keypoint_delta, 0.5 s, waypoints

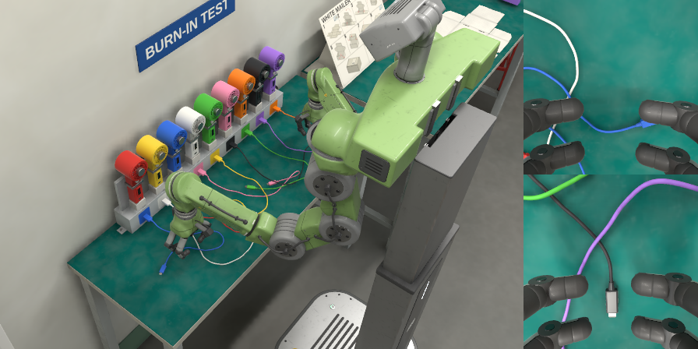R 223 1489 1583, -2 100 -2, -63 0 77, 29, tips 18 -23 130, 18 22 130, -18 23 130, -18 -23 130. L -169 1421 1046, 0 100 0, -61 0 -79, 38, tips 18 27 131, 18 -27 131, -18 -27 130, -18 27 130. Base. Camera 1531, 2 73 68, 100 -3 0

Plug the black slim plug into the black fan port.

R499541499496500508505499495t500504500i500495499m500495499r500505499 L500500500497500497503500504t501501500i500500500m500500500r500500500
